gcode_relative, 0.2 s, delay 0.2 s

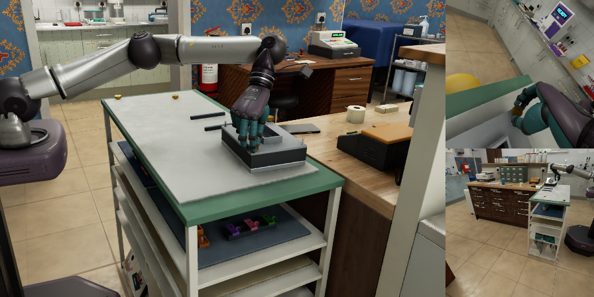R 596 -262 943, 1 0 -100, -76 -65 -1, 19, tips 15 30 124, 24 64 126, 5 63 125, -10 42 56, -22 42 51. Base. Camera 235 -1030 1294, 32 86 -40, 94 -34 2

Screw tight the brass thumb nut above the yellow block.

G91 G1 X-0.7 Y0.2 Z0.8 A0.0 B0.1 C22.4 S31.8
M100 (thumb) 0.1 -1.4 0.0
M100 (index) 0.0 1.6 0.1
M100 (middle) 0.5 2.2 0.1
M100 (ring) 0.1 -0.7 3.1
M100 (little) -0.1 -1.4 2.9
